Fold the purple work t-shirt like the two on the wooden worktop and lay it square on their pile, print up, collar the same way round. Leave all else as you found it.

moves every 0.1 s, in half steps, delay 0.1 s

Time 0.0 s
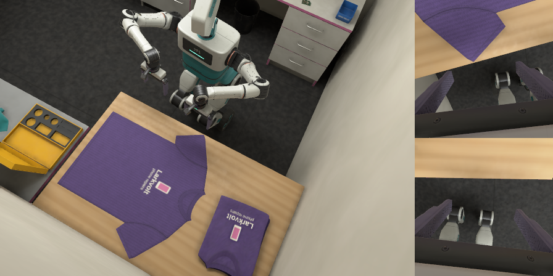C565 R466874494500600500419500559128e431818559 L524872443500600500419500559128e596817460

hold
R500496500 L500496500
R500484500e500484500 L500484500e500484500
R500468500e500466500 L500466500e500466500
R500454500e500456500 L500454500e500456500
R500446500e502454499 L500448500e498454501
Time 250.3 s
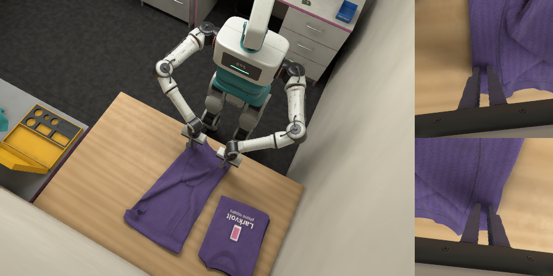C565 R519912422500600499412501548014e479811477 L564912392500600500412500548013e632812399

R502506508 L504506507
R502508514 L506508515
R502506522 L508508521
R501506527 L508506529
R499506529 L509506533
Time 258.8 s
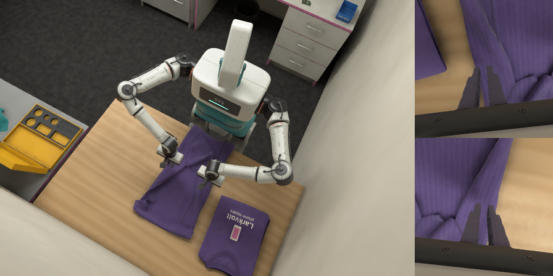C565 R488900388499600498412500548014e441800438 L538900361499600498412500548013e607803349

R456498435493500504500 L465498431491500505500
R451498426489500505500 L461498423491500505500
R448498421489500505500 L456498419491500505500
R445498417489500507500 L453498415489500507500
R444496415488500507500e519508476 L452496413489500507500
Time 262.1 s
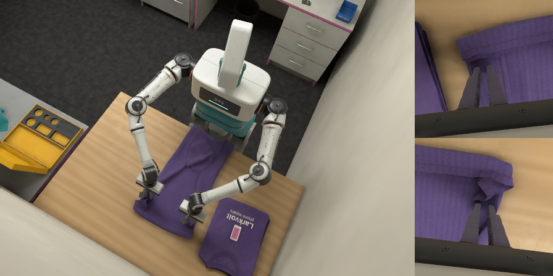C565 R463909349491598485412500548014e452812426 L515909316491598483412500548013e587815352

R485506467496500501500 L485504475497500503500
R480502456493500504500 L481500468493500504500
R478498448489500507500 L480498462489500505500
R476496448486500508500 L477498461488500507500
R476496450484500509500 L477496461488500507500
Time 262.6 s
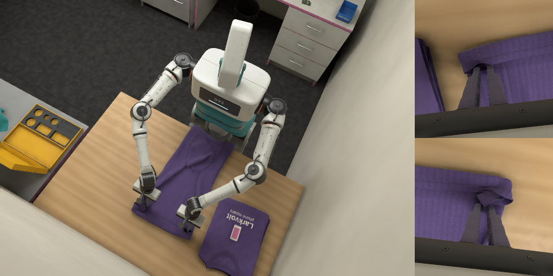C565 R458910337487597477413500548014e458817422 L510910307487596476412500548013e582818354

R477496454486500508500 L480494462488500507500
R483494461488500507500 L481494468487500506500
R489496476 L490498480
L496498493
R499500498498500501500
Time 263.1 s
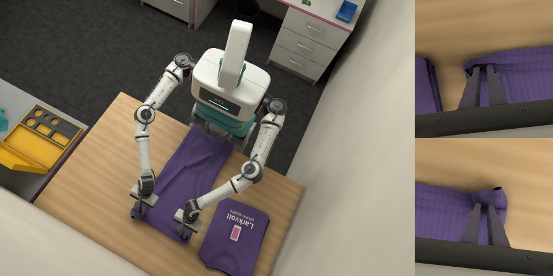C565 R454909329483594470412500548014e461819420 L507909300484594469412501548013e580819355

hold
hold
hold
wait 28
R494502487495500503500 L492504486495500503500
R488502470489500505500 L485504473489500507500
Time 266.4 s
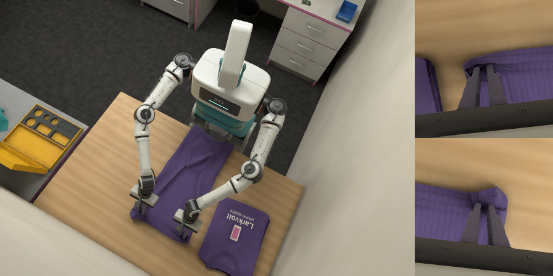C565 R454909329482593468412500548014e461819420 L506909300483593468412501548013e579820355

R485504460488500507500 L482506465486500508500
R485504459486500508500 L480506462486500508500
R485506459484500509500 L479504460484500509500
R484504457482500509500 L477502461484500509500
R485502460484500509500 L480502462486500508500
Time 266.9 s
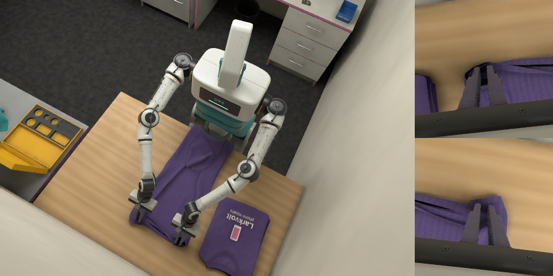C565 R450910319477588458413500548014e466823418 L501910291477587457412500548013e576823357

R486502464488500507500 L483500467488500507500
R488498470489500507500 L486498473489500507500
R492492477491500505530 L488492478491500505531
R495478489497500503500 L494478491
R499464502502500499500 L501464502502500499500
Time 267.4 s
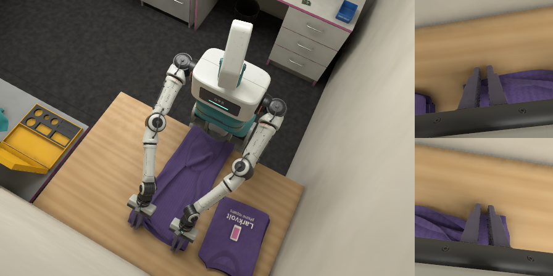C565 R447909310471580448412500548014e473828415 L497909283472581448412500548013e571827361

R505452519509500495500 L510452514509500495500
R508450531512500493500 L515450525512500493500
R506468521509500494500 L510468522509500495500
R502490508
R502502501502500499500
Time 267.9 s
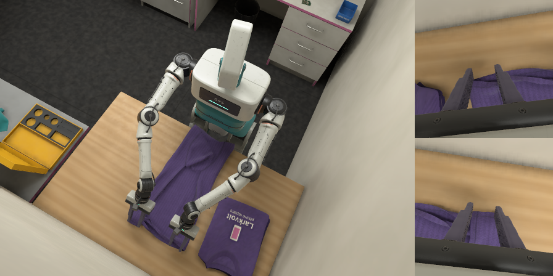C565 R448898314474584453412500548044e465818417 L499898286474584453412500548044e576818356

hold
R502500501500500500488 L500500500
R519502507503500497500 L507500502501500498500
R541506516507500496500 L515500502503500497500
R565514526512500493500 L517498502504500499500
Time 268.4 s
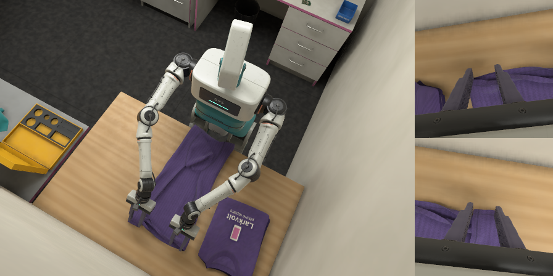C565 R450899315475585454412500548044e465817417 L499899287475585454412500548044e577818356

R578524535518500491500 L518500504504500499500
R574534536518500491500 L518500504505500497500
R561542534512500493500 L518500504
R540540525507500496500e510506497 L518500504504500499500
R520534511 L518500504504500499500
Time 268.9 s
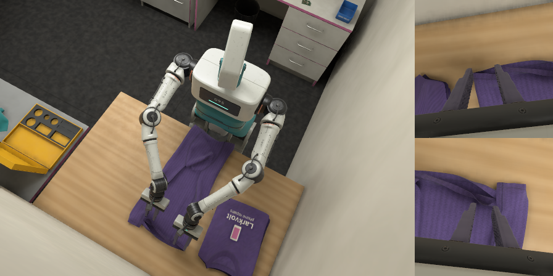C565 R468906324481592466413500548032e468818416 L504899288477587457412500548044e581816354

R506522498
R494512491496500501500
R484502479491500505500 L500500500
R478500471489500505500
R478500464488500507500
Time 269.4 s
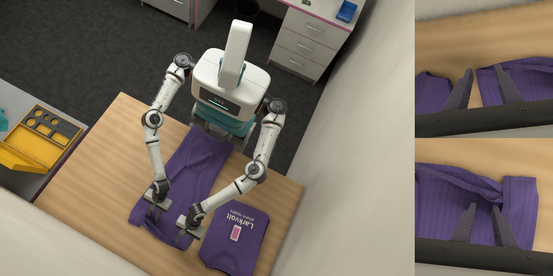C565 R469911323480591464412500548032e470820415 L506899288477588458412500548044e583816353

R476500463484498509500
R475498461484500509500
R473498462484500509500
R476500463482500511500
R474500464480500511500
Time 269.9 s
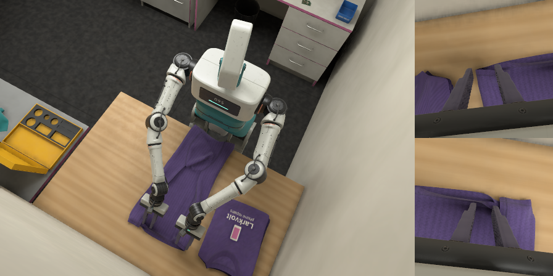C565 R461911312473583451412500548032e476826414 L507899288477588459412500548044e583816353

R479500468482500509500
R481496474486500508500
R487486483
R494470493498500501512
R495452512507500496500
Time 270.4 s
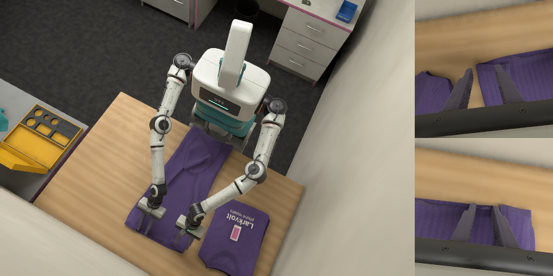C565 R457910305468575442412500548032e479829413 L507899288477588459412500548044e583816353

R497450526514500492500
R499466519512500493500
R502490508505500497500
hold
hold
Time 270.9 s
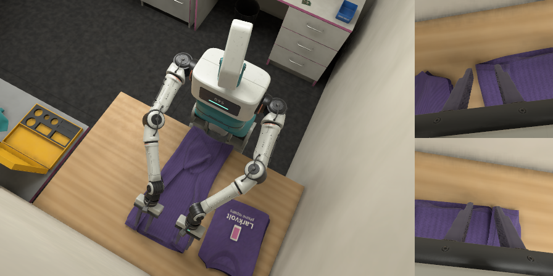C565 R456901309471580447412500548044e471819414 L507899288477588459412500548044e583816353

hold
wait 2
R495508514502500493496
R489516528507500486500
R484518531506498484500
R487520530506498484500
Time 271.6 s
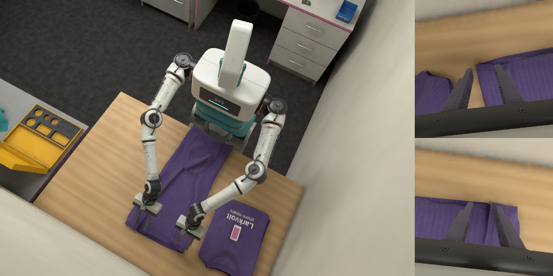C565 R454903313477583450412505548044e466819417 L507899288477588459412500548044e583816353

R492522523505500488500
R495526514504500493500
R498526507
R499522502
R500518500
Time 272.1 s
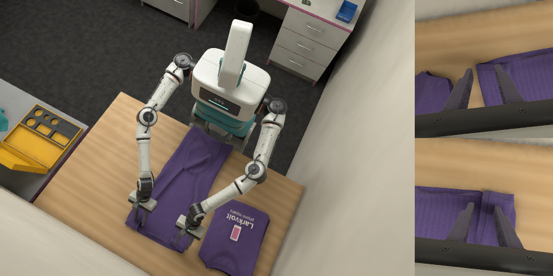C565 R453909317484586452413510548040e464823419 L507899288477588459412500548044e583816353

R502514499
hold
hold
hold
hold
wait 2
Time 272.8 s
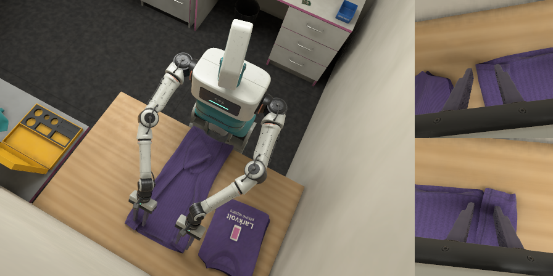C565 R453911317483586452413509548040e465824419 L507898288477588458412500548044e583816353

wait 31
R500504500
R500502500500500500496
hold
hold
hold
R502504499499500498495
R501502502
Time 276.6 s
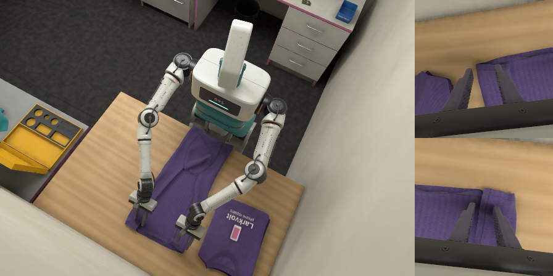C565 R453911317483586452413509548036e465824419 L507899288477588459412500548044e583816353

R499502502499500498495
R497502503
R495502503499500496494
R493502504499500496500
R495502503499500496495
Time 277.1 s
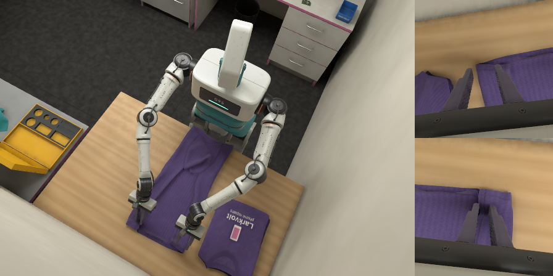C565 R452911317484586451413511548020e463824420 L507899288477588459412500548044e583816353

R494502502498500494500
R494502502497500495495
R495500503
R495498503499500498497
R495498503
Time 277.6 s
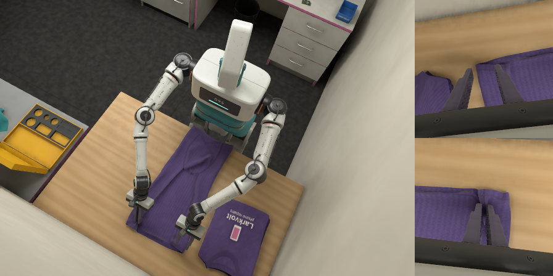C565 R450911318487586450413515548004e460824422 L507899288477588459412500548044e583816353

R494498502500500500495
R494498502
R495498503
R495498503
hold
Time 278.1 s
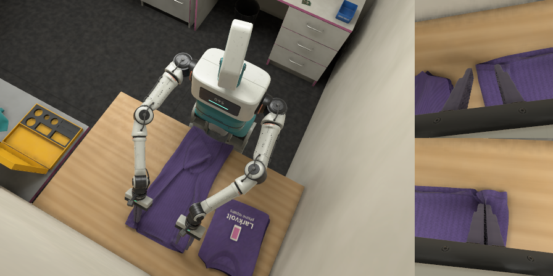C565 R449910319488586450413516548002e459823422 L507899288477588459412500548044e583816353

hold
hold
R500494500
R502486499
R507478496
R512478493
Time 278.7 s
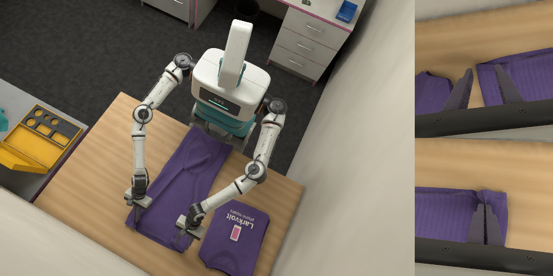C565 R449908319488586450413516548002e458822423 L507899288477588459412500548044e583816353

R519480487498500501500
R524484483496500501500
R529494484497500503500
R531504484497500503500
R528510482496500501500
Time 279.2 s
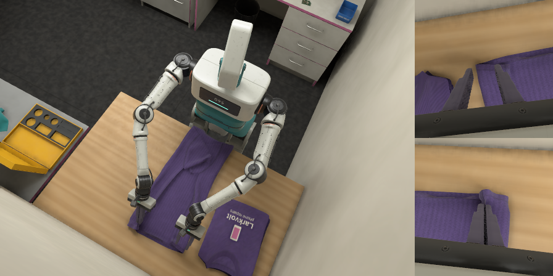C565 R455904315486584448413515547002e461820420 L507899288477588459412500548044e583816353

R523514486496502501500
R512508493
R503502497498500501500
hold
hold
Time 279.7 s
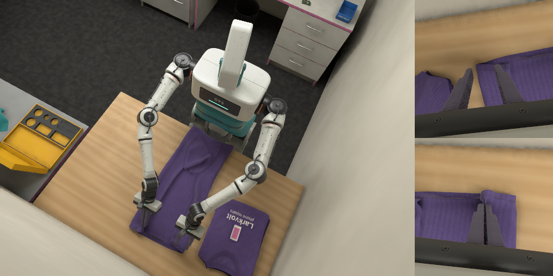C565 R459906313485583446413516548002e464821418 L507899288477588459412500548044e583816353

hold
R507508494499500504500
R514514490500500508500
R516516490503500510500
R512512491505502509512
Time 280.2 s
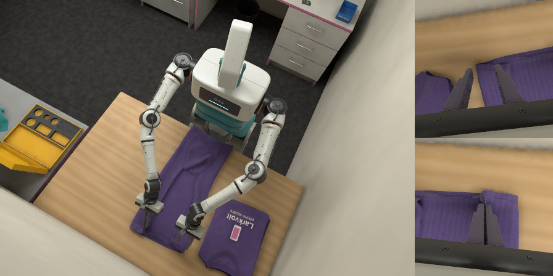C565 R462908311482583447413512547002e469823416 L507899288477588459412500548044e583816353

R507508494
R503504497501500502524
R503502497499500502500
R509500495496500501513
R513498494
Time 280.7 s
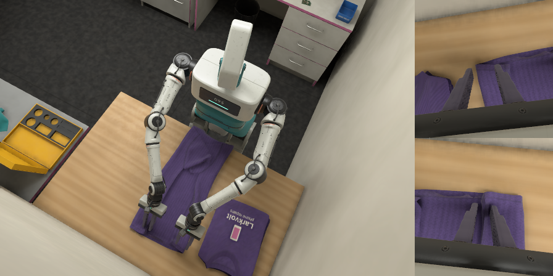C565 R463910310479582447413508548032e473825415 L507899288477588459412500548044e583816353

R511496493498500499500
R511492493497500497500
R508486498498500494500
R499472504
R493464512501500498500
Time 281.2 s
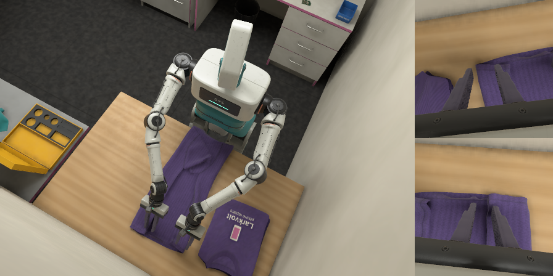C565 R466906309481582445413512548032e471822415 L507899288477588459412500548044e583816353

R494476510
R497492503
R500500500
hold
R500498500
hold
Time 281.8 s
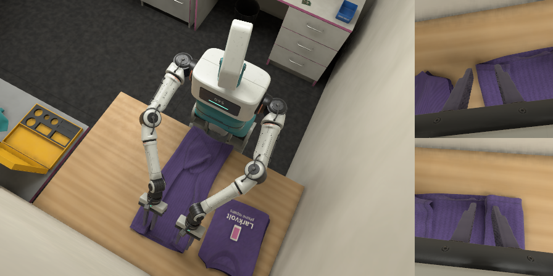C565 R465903310482582446413512548032e468819416 L507899288477588459412500548044e583816353

Re499500498 Le499500498
Re498502499 Le501504498
Re492508500 L500498500e503510497
R500498500e490510501 Le505512497
Re490510503 Le505514497
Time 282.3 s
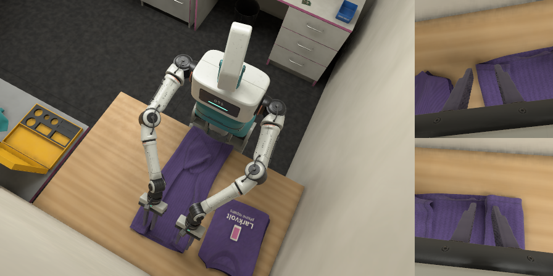C565 R465903310482582446413512548032e466820416 L507899288477588458412500548044e584817353

Re492510502 Le505514497
Re493510504 Le503514497
Re494510502 Le503512497
Re494512502 Le503516497
Re495516503 Le504518501
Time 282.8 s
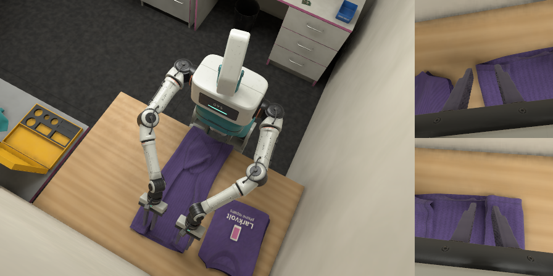C565 R465902310482582446413512548032e465823417 L507899288477588459412500548044e585821352

R500500500e495518503 L500500500e502520499
R500500500e495520503 Le502520501
Re497518503 Le502520501
hold
R498500501 L500500500
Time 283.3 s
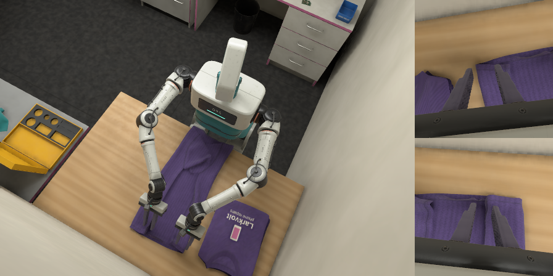C565 R465902310482582446413512548032e463828418 L507899288477588459412500548044e587826352

Re498506501 L500500500500500500500e498506499
hold
hold
hold
L500500500
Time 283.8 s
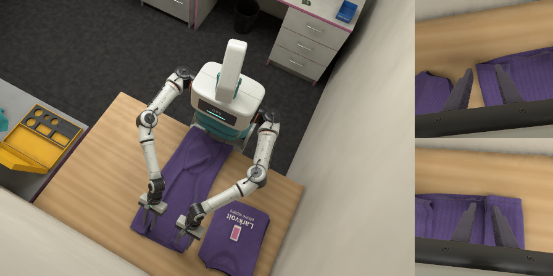C565 R465902310482582446413512548032e463828418 L507899288477588459412500548044e587826352

hold
R489498507501504498510 L500502500500500500495
R467490523500518492500
R451484534498528486500
R447482535500530484500
R452484531500530484500
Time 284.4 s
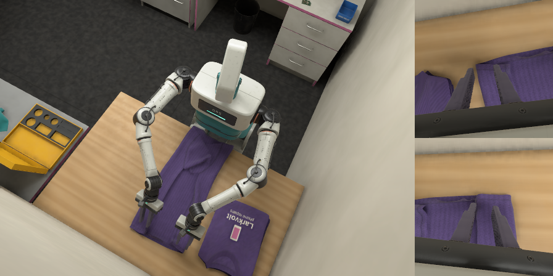C565 R459901315480583448420517558032e458826421 L507899288477588459412500548039e587827352

R461488525498530484500
R470492518498530484500
R479494514497530482500
R482496511497528480500
R486496510494528479500
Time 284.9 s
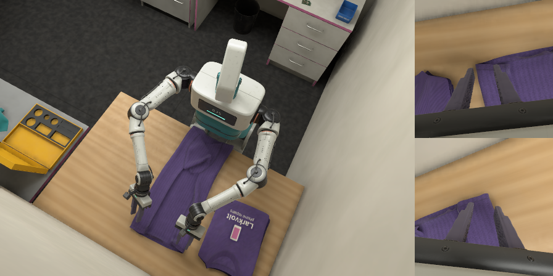C565 R449897321480585452444530577042e453824426 L507899288477588459412500548039e587827352

R488498507494528479500
R488496507494528479500
R488498507495528481500
R491498506495528481500
R493498504494528479500 L498500501
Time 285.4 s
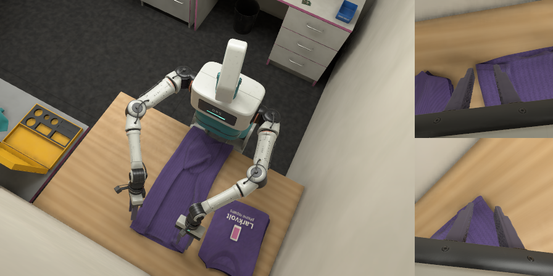C565 R445896324484587453477543587042e449825429 L507899288477588459412500548039e587827352

R492498502494528479500 L497502503
R494498502494528479500 L493504504502500499500
R498498499494530479500 L491506506
R498500499494530479500 L489508507502500501500
R499500498496528478500 L488508507504500501500
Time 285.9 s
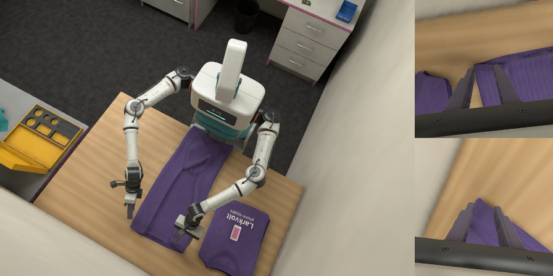C565 R443896324488587452508549587042e448826431 L505899289477589459412500548039e585827353

R499502498496526476500 L486508510504500501500
R501502496496526476500 L485510512504500501500
R499500496496528478500 L484510510503500503500
R501500496496528478500 L484510510503500503500
R499502496494526477500 L484510510504500501500
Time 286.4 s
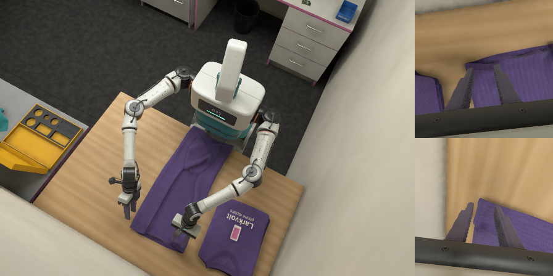C565 R443896323494587451541547578042e447828431 L501902291476590463412497548039e582829354

R498504494494526477500 L482510511504500501500
R498504494496526478500 L482510511504500501500
R500502494496528478500 L486508508502500501500
R500502494496528476500 L486508510502500501500
R498504494496526476500 L489506507502500501500
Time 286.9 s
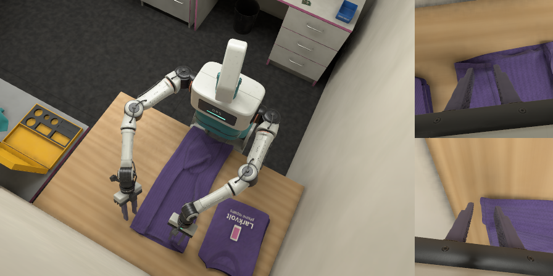C565 R443897322500585448569538562042e447830432 L497905294475591466412494548039e578832355

R497504495496526478500 L491506506502500501500
R498504494496526478500e499500502 L491506505502500501500
R498504492496526478500 L493508504
R498504492496526478500 L499514502
R498504492494526479500 L502520499
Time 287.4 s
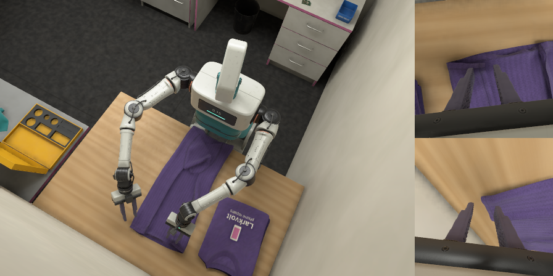C565 R443898320504583444589523540042e446831432 L494906296474591468412492548039e575833356

R498504492494526479500 L501520498
R498506492496526478500 L500516500
R498508492496526478500 L500512500
R500506494497520482500 L500508500
R499502498498510492500
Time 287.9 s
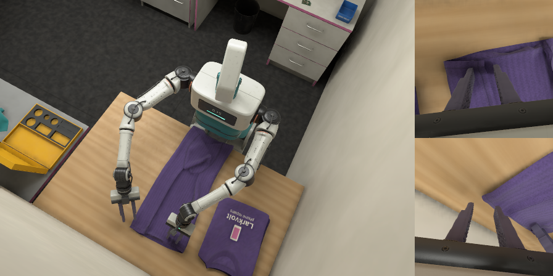C565 R442899318507579439599504516042e445834433 L495911296474591468412492548039e575836356

hold
R500500500500500500500
hold
hold
L500504500500500500497
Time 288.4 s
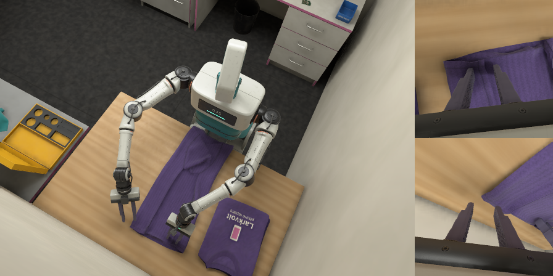C565 R442900318507578438599500511042e445834433 L495911296474591468412492548039e575836357

L500504500501500502492
hold
L503504497502500501487
L505504497502500501500
L505502497503500503494
L505502497503500503500
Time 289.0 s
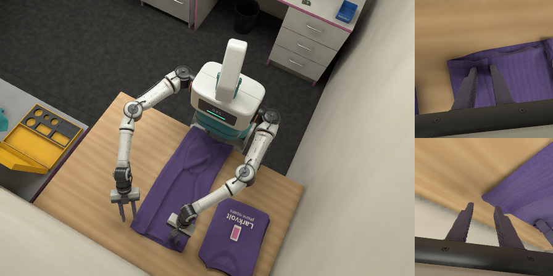C565 R442900318507578438599500511042e445834433 L495911296473591468413491548026e576836356

L505504497503500503495
L507504496501500504500
L508502498502500506495
L507500496503500503500
L505498497503500503497
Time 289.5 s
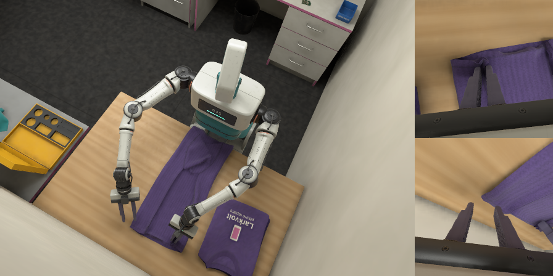C565 R442900318507578438599500511042e445834433 L497911295469590470413486547010e580836354

L505500497
L505498497
L505498497
L505498497
hold
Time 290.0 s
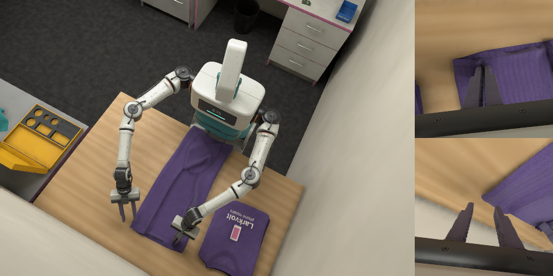C565 R442900318507578438599500511042e445834433 L498911294468590471413484547005e582836354

L503500497
L502500499
hold
L500500500
hold
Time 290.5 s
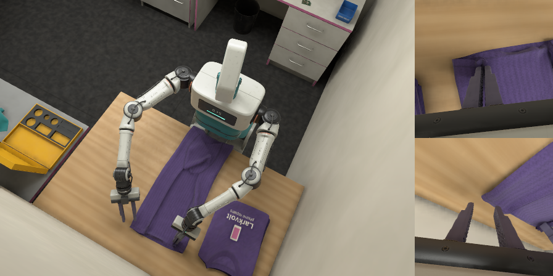C565 R442900318507578438599500511042e445834433 L499911294468590471413484547005e582836353

hold
L500494500
L498486501
L492478502
L485478506
L480482510498500501500
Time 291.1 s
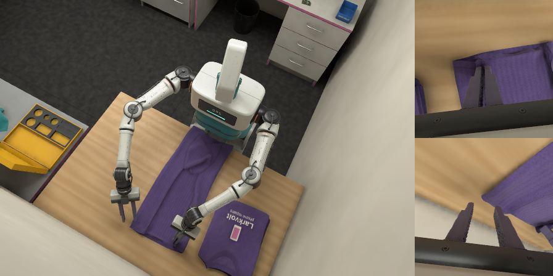C565 R442900318507578438599500511042e445834433 L497907294468590471413484547005e581834354

L476488511
L472496512496500501500
L472502512495498503500
L474508513
L478510510497500503500
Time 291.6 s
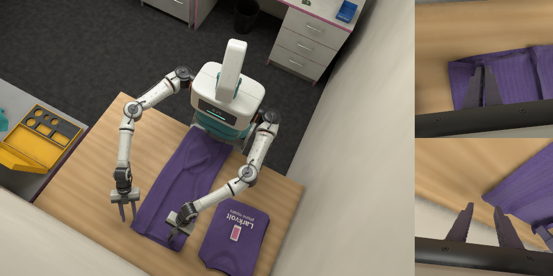C565 R442900318507578438599500511042e445834433 L491906297467589468413484547005e578834355

L487508506
hold
hold
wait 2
L493504498498500499500
L489508497495498497500
